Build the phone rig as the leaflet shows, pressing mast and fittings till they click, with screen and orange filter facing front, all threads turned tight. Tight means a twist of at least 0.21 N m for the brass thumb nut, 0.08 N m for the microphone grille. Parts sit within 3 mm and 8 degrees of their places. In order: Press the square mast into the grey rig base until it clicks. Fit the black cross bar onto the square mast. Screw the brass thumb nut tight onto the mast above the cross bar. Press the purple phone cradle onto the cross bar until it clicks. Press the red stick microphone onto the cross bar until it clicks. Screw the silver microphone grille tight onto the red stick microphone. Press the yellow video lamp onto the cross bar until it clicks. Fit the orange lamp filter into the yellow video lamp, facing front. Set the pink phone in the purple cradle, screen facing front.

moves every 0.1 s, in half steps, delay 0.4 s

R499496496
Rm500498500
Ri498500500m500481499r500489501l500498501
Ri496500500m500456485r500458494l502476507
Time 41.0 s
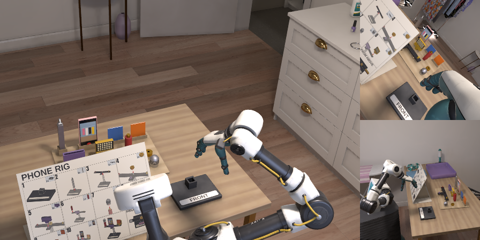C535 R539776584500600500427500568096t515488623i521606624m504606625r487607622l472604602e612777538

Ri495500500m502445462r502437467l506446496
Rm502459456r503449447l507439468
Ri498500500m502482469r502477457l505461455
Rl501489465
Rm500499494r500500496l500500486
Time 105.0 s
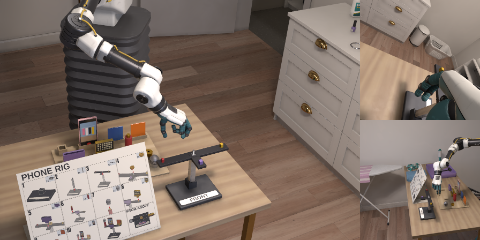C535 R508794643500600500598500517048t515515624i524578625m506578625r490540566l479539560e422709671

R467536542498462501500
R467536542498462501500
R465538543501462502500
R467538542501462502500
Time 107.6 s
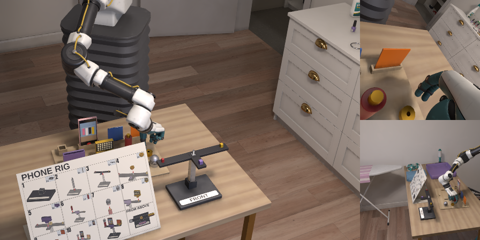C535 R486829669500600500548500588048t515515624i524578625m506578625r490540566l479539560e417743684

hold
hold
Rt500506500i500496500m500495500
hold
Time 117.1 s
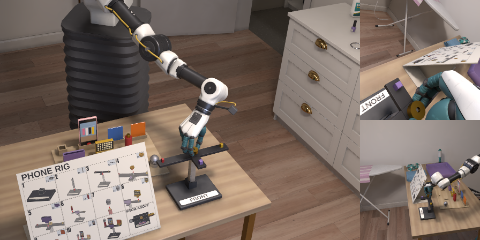C535 R527795624500600501436500423026t515525625i525565625m506565625r489543556l478542551e488739703

R501494504499408498500i500502500m500503500l500500503
R501494504501402497500t500501500i499502501r500499505l500499504
R501496504502398499500r501497505l501498506
R501494502501398497500i499501500r500498506
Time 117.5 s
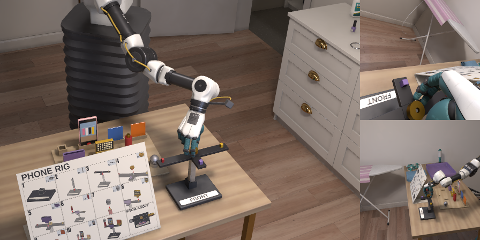C535 R526795623499600500468500405034t515521625i525569625m506569625r489543556l478542551e473752702

R501494504501402497500r500499505l501500502
R501494504499410498500l500500502
R501494504501418497500r500500502
R501494502501424497500
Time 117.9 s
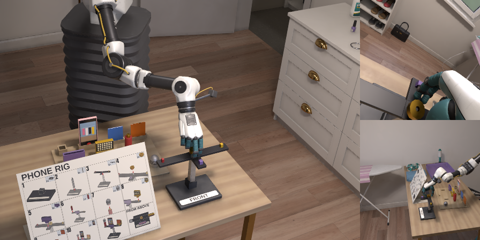C535 R526795624499600500537501407036t514521625i524572626m506572625r490541560l478540556e452756694

R500494500501428497500r500500501l501499501
R501494502501432497500
R501494504501438497500
R500496504500446500500
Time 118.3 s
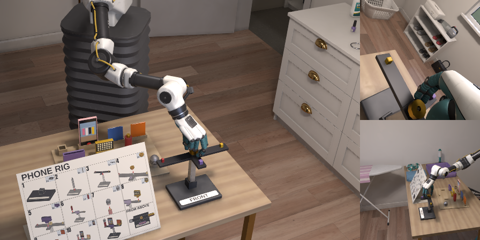C535 R526795624498600500586501450036t515521625i524572625m506572625r490540565l478540559e443749686

R498496505500456500500
R498494507500474500500
hold
R496496506498498501500
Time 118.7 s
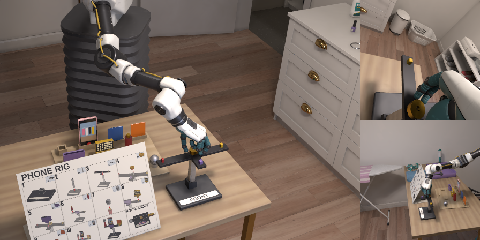C535 R527795623500600500600500497036t515521625i524572625m506572625r490540566l479539560e451742683

R495494504
hold
hold
Rt500503500i500499500m500498500
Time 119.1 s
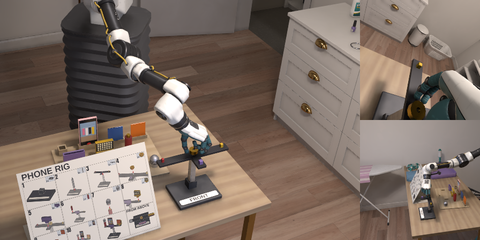C535 R527795624500600501599500517036t515521625i524572625m506572625r490540566l479539560e461737684

Rt500506500i500496500m500495500
hold
Rt500505500i500496500m500495500
Rt501500500i500496500m500495500
Ri500501500m500495500
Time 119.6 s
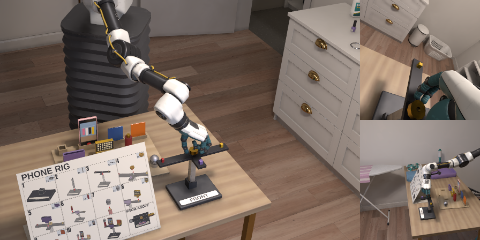C535 R527795624500600500598500518035t515522625i524572625m506572625r490540566l479539560e461737684

Rt501506499i500499500m500498499l500500499
Rt501514497i499496499m500497498r500500498l500500498
R496494506500502500500t501515496i499495499m500497498r500500497l501500497
R497494503500516500500t500510498i500497500m500497499r500500497
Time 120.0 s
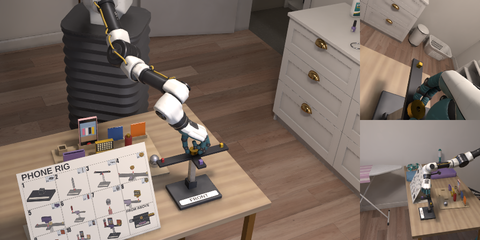C535 R527795624500600500598500518027t515525625i524568625m506567626r490540566l479539560e461737684

R497494503500534500500t501511497i500496499m500496498r500500497l501501497
R498494505500548500500t501513497i499495499m500495498r500500497
R498496505500558500500r500500497l500500498
R500496504499566498500m500494498r500500497l500500498
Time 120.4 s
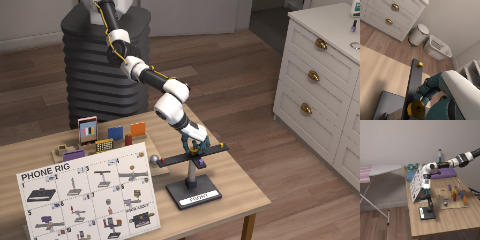C535 R527795624499600500599500517025t515527625i523568625m506566625r490540564l479539558e461737684

R500494504499572498500t502512497l500500498
R500494504500576500500r500501497l500501498
R499496503500578500500t503514496i499494498m500493498l500501498
R499496503498584501500t503517495i499492498m500492497
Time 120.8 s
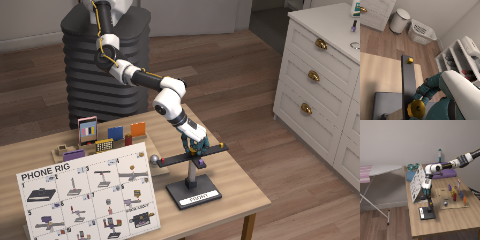C535 R527795624499600501599501485025t514527624i524568625m506566625r490540561l479540555e448744684

R501496502498596501500r500501499l500501499
R501496502500604500500l500501499
R499496503500606500500r500501499
R498496501501604502500r499501499
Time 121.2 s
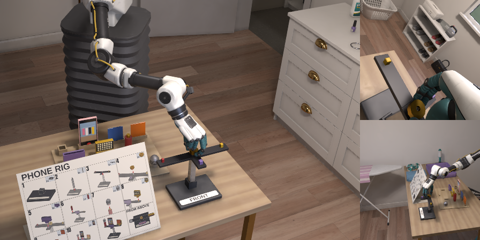C535 R526795624500600501577500437025t514527624i523568625m506566625r490541558l479540552e443750687

R498494501501598502500
R499494503499590503500
R499494503499572503500
R496494501501554502500
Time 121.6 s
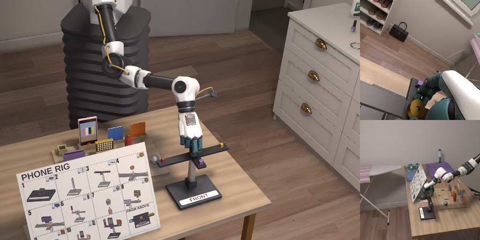C535 R526795624501600500517500401024t514527624i524567625m506566625r490541557l478541551e457757697

R496494501501546502500
R497494503501536502500t505519495r500501500
R497494503501520502500
hold
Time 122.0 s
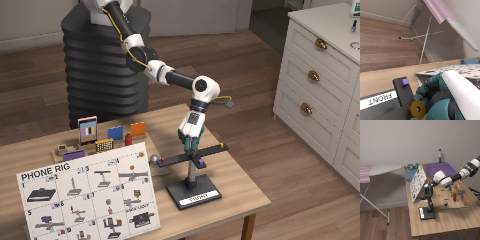C535 R527795624501600500455500411024t513527624i523566625m506565625r490542556l478542551e478749703

hold
hold
R497494503502494499500t503511498i500497499m500497499
R497494503502486499500t500501500i500499500m500499500
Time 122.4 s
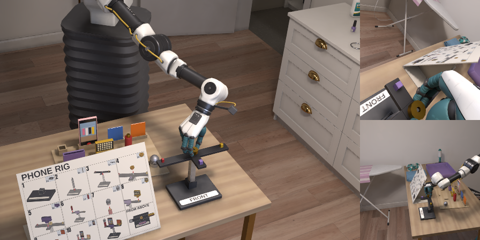C535 R527795624500600500435500424024t513526624i523566625m506565625r490543556l478542551e489737703

R496494501500470500500t500498500i500502500m500502500
R496496501500454500500t500496500i500504500m500504500
R495496504503442501500t501496500i500505500m500506500r500499502l500499501
R496496506503428501500t501497499l500499504
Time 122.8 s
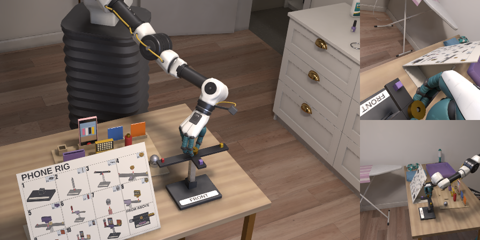C535 R527795624500600500435500424025t513526624i523566625m506565625r490543556l478542551e488738703

R498496505500414500500t501499499i500502500r500498506l500499503
R497498503500404500500t501500500r500499504l501499505
R497496503502398499500t501501500
R499496503502398499500r500500502l500500503
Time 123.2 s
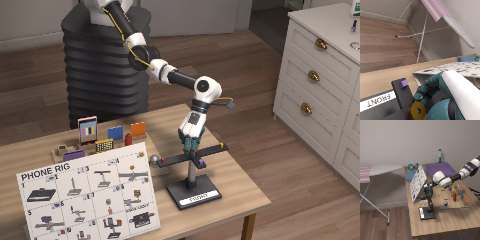C535 R527795623500600500461500408033t513521625i524570625m506569625r490542557l478541551e476750702

R500496504502398499500r500500502l500500502
R501496504502406499500r500500502
R501496502501414497500r500500502
R499496503501422497500r500500502l501500501
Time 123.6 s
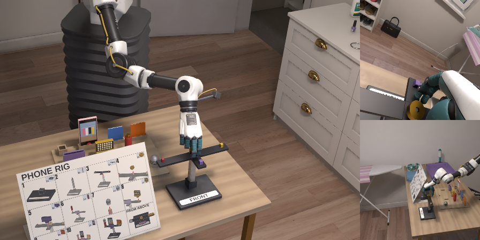C535 R526795623499600500526500403036t514521624i524572625m506572625r490541562l478540557e455757696

R499496503502424499500
R498496501502426499500
R499496503502434499500
R499496503500442500500l500499500
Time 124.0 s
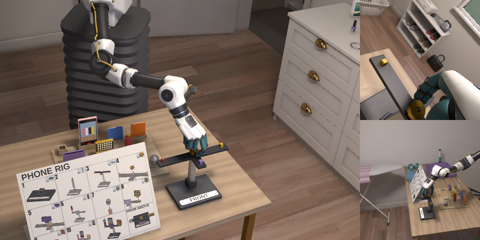C535 R527795624499600500581500442036t515521624i524572625m506572625r490541564l478540558e443750687

R500496504500448500500
R498494507500462500500
R499494509
R496496508500496500500
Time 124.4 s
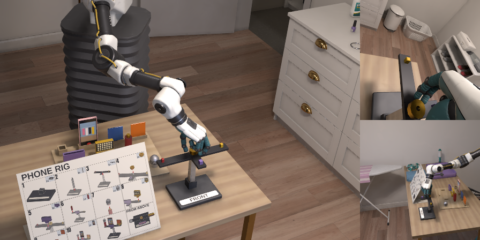C535 R527795623499600500599501490036t515521624i524572625m506572625r490541565l479540559e449743683

hold
R495494504m500499500
Rt500504500i500496500m500495500
hold
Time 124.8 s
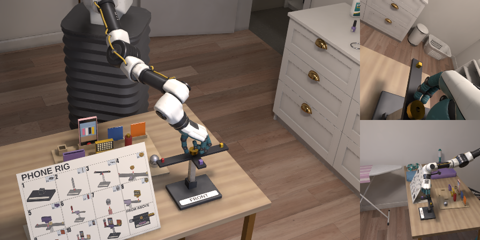C535 R527795624500600500599500517036t515521624i524572625m506572625r490541566l479539559e461737684

Rt500504500i500496500m500495500
Rt500500501i500496500m500495500
Rt500499500i500496500m500498500
Ri500496500m500501500
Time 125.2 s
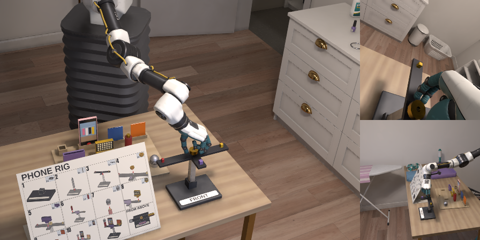C535 R527795624500600500599500517034t515522624i524571625m506570625r490541566l479539559e461737684

Rt501506499i500499500m500498499
Rt501512498i499497499m500494498r500500498l500501498
Ri499496499r500500497l501500497
Rt500509498l501501497
R497494503500512500500t500510498i499495498r500500497l501501497
R497494503500532500500t501512497i499494498m500494498r500500497
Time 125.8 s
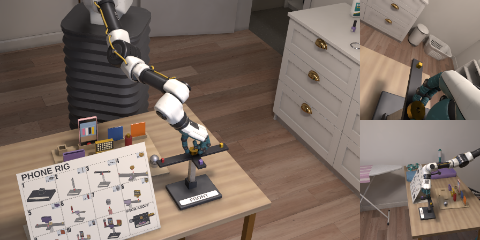C535 R527795624499600500599500517027t515524624i524566626m506566625r490541565l479539559e461737684

R495496504500546500500l500500498
R495496504497554499500t501513497m499494498r500501497l500500498
R497494503499564498500m499493498l500500498
R497494503500570500500t502514497i499492498m500492497r500501497l500501498
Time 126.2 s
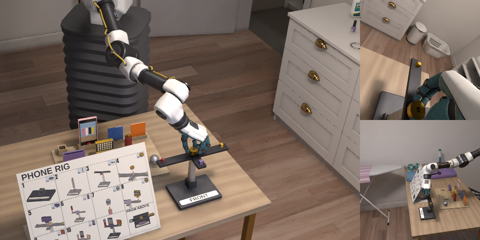C535 R527795624499600501599501511026t515525624i523566625m506565625r490541562l479540555e460738684

R499496503500574500500l500501498
R499496503500578500500t502510498i499494499m500493498r500501498
R499496503500584500500l500501499
R499496503500592500500t502512497i499493498m499493497r500501499
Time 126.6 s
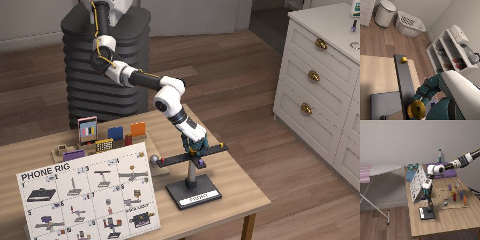C535 R527795624500600500595500469025t514526624i524566625m506566625r490541558l479540553e445745684

R499496503498602501500t501514497i499492498m500492497
R497496503498606501500t502516495i499491497m500491496
R497496503499606503500m500492497
R499496503499600503500
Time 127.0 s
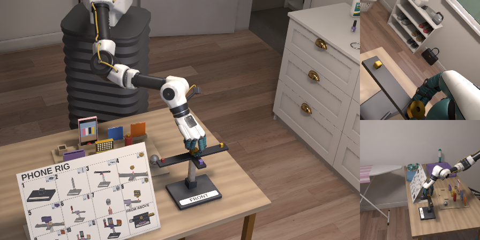C535 R527795624500600501563501422025t515526624i524566625m506565626r490542556l478542551e444752689

R497494503499590503500i498493498
R497494503500574500500
R497494503500556500500t502516496m500493497
R497494503500546500500t502512498i499496499m500495499
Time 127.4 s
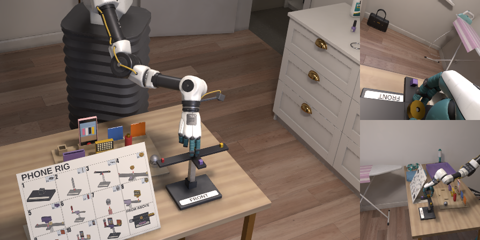C535 R527795624500600501492501400024t515526624i524565625m506564625r490543556l478542551e462756699

R497494503499536503500
R498494505499520503500m500495498
R497494503500506500500t503512497
hold
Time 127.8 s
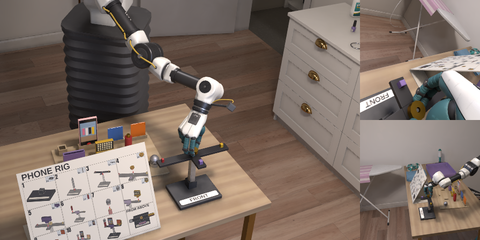C535 R527795624500600500445501417024t514525624i524565625m506564625r490543556l478542551e481746703

R495494504t503512497i499495499
Rt504514497i499494499m500493498
Ri499494498
Rt502508499i499497499m500496499
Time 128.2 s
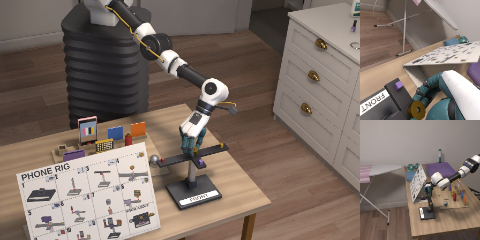C535 R527795624500600500435500424025t514525624i524565625m506565625r490543556l478542551e489737703

R497496503500494500500t500502500i500499500m500499500
R497496503500484500500t500499500i500502500m500502500
R497496503500468500500t500497500i500504500m500504500
R497496503499454498500t500496500i500505500m500505500
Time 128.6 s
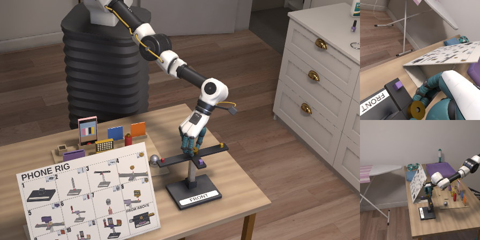C535 R527795624500600500435500424025t514525624i524565625m506565625r490543556l478542551e489738703

R497496503500436500500
R497496503500420500500t500499500i500503500m500503500r500499502l500499501
R499496503500408500500r500499504l501498503
R499496503499404498500t501501500m500502500l501497504
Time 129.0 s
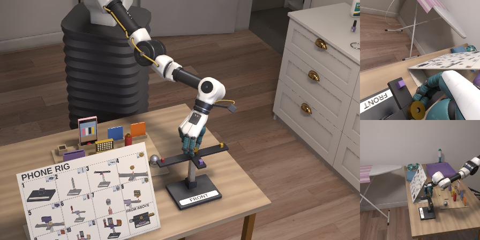C535 R527795624500600500448500415031t514522625i524568625m506568626r490543556l478542551e484744703

R499496503501402497500r500499506l501499505
R499496503502402499500
R501494502502404499500r500499505l500499503
R501494502501410497500r500500502l500500502
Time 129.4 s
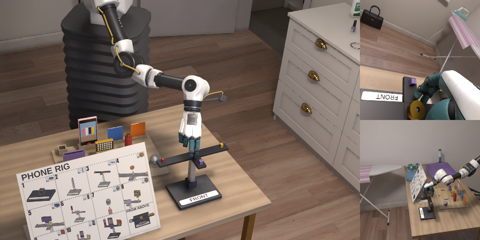C535 R526795624499600500505500400036t514521625i524572625m506571626r490542559l478540553e465756699

R501494502501416497500r500500502l500500502
R498496501501422497500
R500496500501426497500
R500494500502428499500
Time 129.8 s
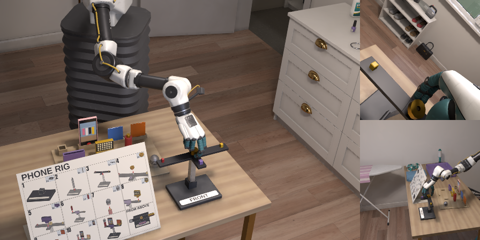C535 R527795624498600500569501427036t515521625i524572625m506573626r490540565l479539558e446754690

R499494503502430499500
R500496504501446497500
R500496506499474498500
R498494505500492500500
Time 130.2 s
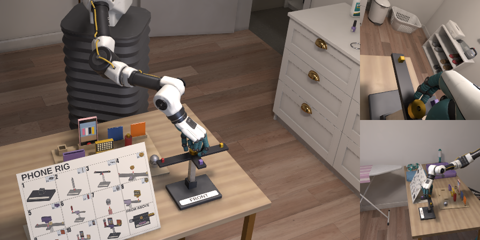C535 R527795624499600500597501476036t515521625i524572625m506573626r490540566l479539559e444746684

hold
hold
hold
Rt500506500i500495500m500494500
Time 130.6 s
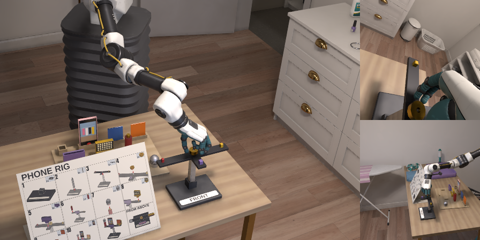C535 R527795624500600500600500507036t515521625i524572625m506573626r490540566l479539559e455740683

hold
Ri500495500m500494500
Rt500500499i500495500m500494500
Rt500504499i500499500m500498499
Rt501511498i499496499m500496498r500500498l500500499
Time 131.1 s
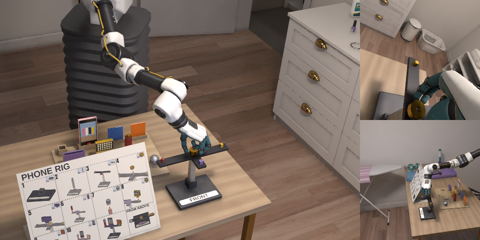C535 R527795624500600501600500507034t515522625i524571625m506571626r490540566l479539559e455740683

Rt502518496i499494498m500494497r500500497l501500497
Rt502519495i499492498m499492497
R497496503498516501500t502519495i499491498m499491497r500500497l501501497
R497496503498542501500r500500497
R497496503500560500500l500500498
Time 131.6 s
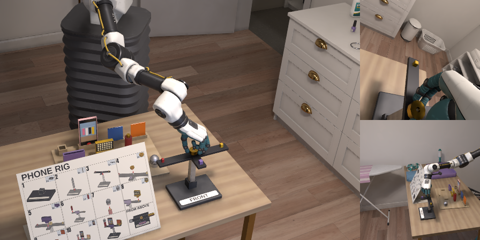C535 R527795624500600500600500507026t515525624i524567626m506566626r490541566l479539559e455740683

R497496503500568500500r499500497l500500498
R499496503499572498500
R500496504499576498500t502517495r500501497l500501498
R499496503500580500500
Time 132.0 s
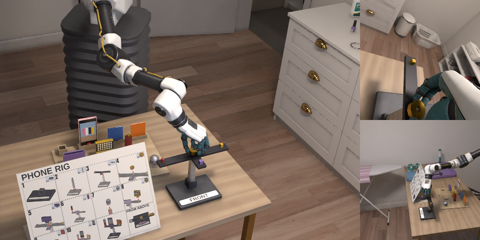C535 R527795624499600500600501493024t515527624i524567626m506566626r491541562l479540555e450743683

R499496503500586500500
R501496502500590500500r500501498l500501499
R499496503498594501500
R498496501499596503500
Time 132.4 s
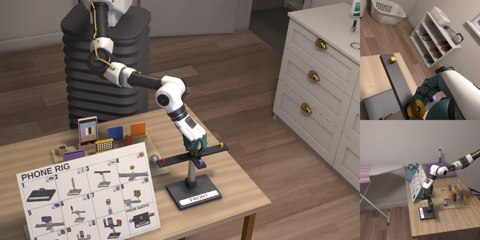C535 R527795624500600500583500445024t515527624i524567626m506566626r490541559l479540553e442749686

R498496501501596502500t501518495i498491497r499501499l500500499
R498496501501596502500
R497496503499588503500
R497496503499578503500
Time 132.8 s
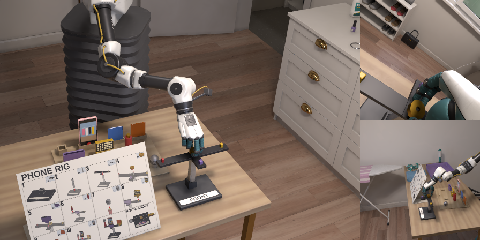C535 R527795624501600500533500406024t515527624i524566626m506566626r490542556l478541552e452756694

R497496503498558501500
R497496503500528500500
hold
hold
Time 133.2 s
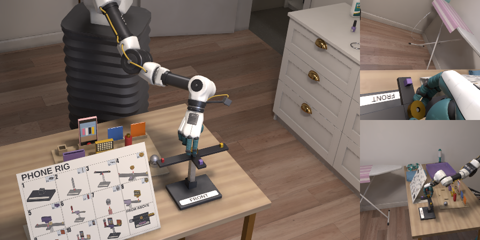C535 R527795624500600500466501406024t514526625i523566625m506565625r490543556l478542551e474752702

R495496504500494500500t503515496i499494498m500494497
R497494503498484501500t501506499i500498499m500498499
R496496501500464500500t500499500i500501500m500501500
R496496501500442500500t499497500i500503500m500503500
